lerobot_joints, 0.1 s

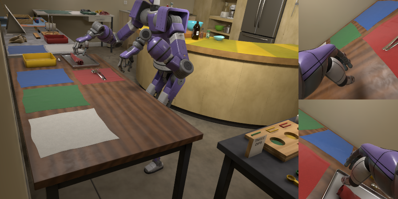R joints 45 39 -23 121 26 -77 35, 525 -184 982, 21 8 -97, 97 8 21, 28, tips 15 25 124, 24 68 126, 6 68 125, -10 40 66. L joints 24 44 2 143 36 -99 34, 384 253 989, 0 0 -100, -100 -2 0, 22, tips 15 -28 124, 24 -65 126, 7 -66 125, -10 -40 66. Torso joints 471. Base. Camera 953 1445 1409, -48 -77 -41, -86 50 8
{"right_j1.pos": 45.1, "right_j2.pos": 39.1, "right_j3.pos": -23.3, "right_j4.pos": 121.0, "right_j5.pos": 26.5, "right_j6.pos": -76.7, "right_j7.pos": 34.8, "right_grip.pos": 29, "right_thumb_x.pos": 15.2, "right_thumb_y.pos": 25.4, "right_thumb_z.pos": 124.2, "right_index_x.pos": 23.7, "right_index_y.pos": 67.9, "right_index_z.pos": 125.5, "right_middle_x.pos": 6.1, "right_middle_y.pos": 68.2, "right_middle_z.pos": 125.2, "right_ring_x.pos": -10.0, "right_ring_y.pos": 40.2, "right_ring_z.pos": 65.8, "left_j1.pos": 24.1, "left_j2.pos": 43.6, "left_j3.pos": 1.8, "left_j4.pos": 143.2, "left_j5.pos": 36.0, "left_j6.pos": -99.5, "left_j7.pos": 33.6, "left_grip.pos": 23, "left_thumb_x.pos": 14.9, "left_thumb_y.pos": -28.0, "left_thumb_z.pos": 124.3, "left_index_x.pos": 23.8, "left_index_y.pos": -65.2, "left_index_z.pos": 125.6, "left_middle_x.pos": 6.7, "left_middle_y.pos": -65.6, "left_middle_z.pos": 124.9, "left_ring_x.pos": -9.8, "left_ring_y.pos": -40.2, "left_ring_z.pos": 65.6, "t1.pos": 471.1, "forward.pos": 0.0, "left.pos": 0.0, "turn_left.pos": 0.0}

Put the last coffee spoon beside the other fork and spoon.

{"right_j1.pos": 47.5, "right_j2.pos": 41.8, "right_j3.pos": -21.0, "right_j4.pos": 114.6, "right_j5.pos": 31.9, "right_j6.pos": -74.7, "right_j7.pos": 30.4, "right_grip.pos": 29, "right_thumb_x.pos": 15.1, "right_thumb_y.pos": 25.5, "right_thumb_z.pos": 124.2, "right_index_x.pos": 23.7, "right_index_y.pos": 67.8, "right_index_z.pos": 125.1, "right_middle_x.pos": 6.0, "right_middle_y.pos": 68.3, "right_middle_z.pos": 125.2, "right_ring_x.pos": -9.9, "right_ring_y.pos": 40.2, "right_ring_z.pos": 65.9, "left_j1.pos": 24.1, "left_j2.pos": 43.6, "left_j3.pos": 1.8, "left_j4.pos": 143.2, "left_j5.pos": 36.0, "left_j6.pos": -99.5, "left_j7.pos": 33.6, "left_grip.pos": 24, "left_thumb_x.pos": 14.8, "left_thumb_y.pos": -27.9, "left_thumb_z.pos": 124.3, "left_index_x.pos": 23.7, "left_index_y.pos": -65.2, "left_index_z.pos": 125.6, "left_middle_x.pos": 6.7, "left_middle_y.pos": -65.7, "left_middle_z.pos": 124.9, "left_ring_x.pos": -9.8, "left_ring_y.pos": -40.2, "left_ring_z.pos": 65.7, "t1.pos": 471.1, "forward.pos": 0.1, "left.pos": -0.2, "turn_left.pos": 0.0}
